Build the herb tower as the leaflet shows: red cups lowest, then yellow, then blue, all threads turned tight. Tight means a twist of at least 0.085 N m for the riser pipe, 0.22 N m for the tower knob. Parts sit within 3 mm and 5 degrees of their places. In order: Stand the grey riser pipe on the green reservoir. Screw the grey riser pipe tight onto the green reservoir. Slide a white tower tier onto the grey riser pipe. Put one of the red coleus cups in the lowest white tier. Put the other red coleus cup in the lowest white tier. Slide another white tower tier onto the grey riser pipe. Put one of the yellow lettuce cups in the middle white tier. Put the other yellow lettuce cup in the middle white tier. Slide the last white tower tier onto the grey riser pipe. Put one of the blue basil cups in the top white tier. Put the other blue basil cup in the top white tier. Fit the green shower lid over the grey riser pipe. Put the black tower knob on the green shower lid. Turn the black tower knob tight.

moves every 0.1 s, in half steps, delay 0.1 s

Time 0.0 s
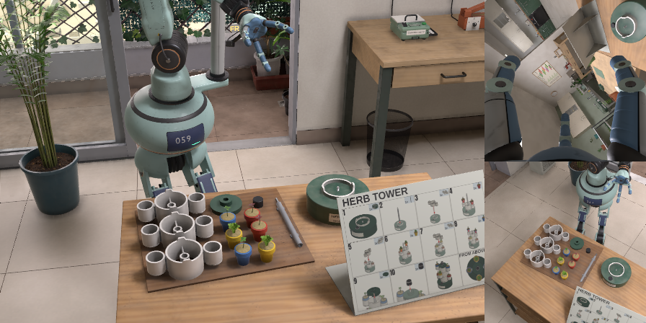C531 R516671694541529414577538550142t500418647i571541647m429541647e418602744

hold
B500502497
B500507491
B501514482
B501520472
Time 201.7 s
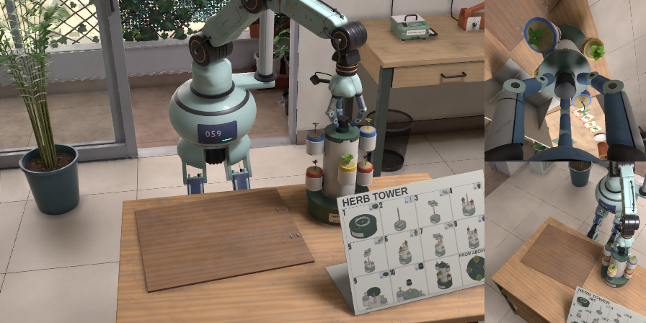C531 R567709643500600500567500574042t500472646i525515647m475515646e511633708

R500500500500394500500
R500500500500394500500
R500500500500394500500
R500500500500396500500
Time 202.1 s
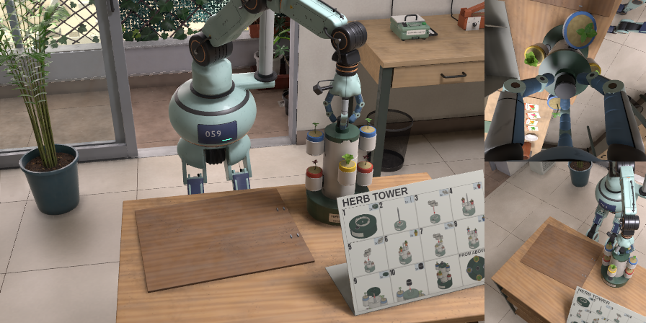C531 R567709643500600500494500600042t500472646i525515647m475515646e511633708

R500500500500402500500
R500500500500438500500
hold
hold
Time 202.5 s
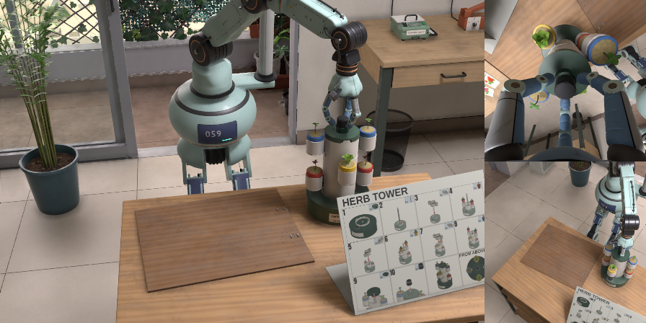C531 R567709643500600500449500586042t500472646i525515647m475515646e511633708

hold
Rt500505500i495497499m504498500
hold
Ri495497500m504498500
Rt500504500i496497500m504498500
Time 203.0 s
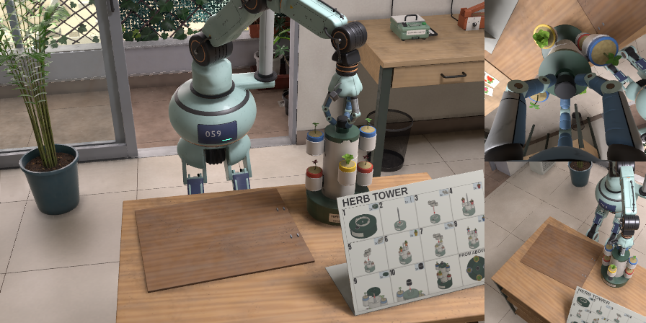C531 R567709643500600500449500586032t500476646i520512647m479513646e511633708

Rt500505500i496497500m504498500
Rt500499500i500499500m504497500
Rt500504498i494496497m505497497
Rt500514494i483490491m516491492
Rt500522489i474486484m524486485
Rt500517492i479488488m519489489
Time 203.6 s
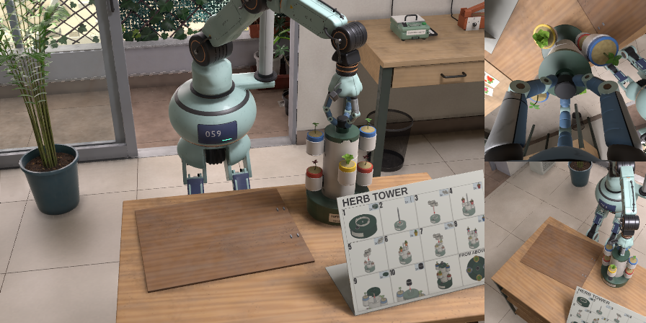C531 R567709643500600500449500586027t500479646i518511646m482511646e511633708

R500498500500522500500m519489489
R500498500500564500500
R500498500500596500500
R500498500500606500500t500517492i478487487m521488488
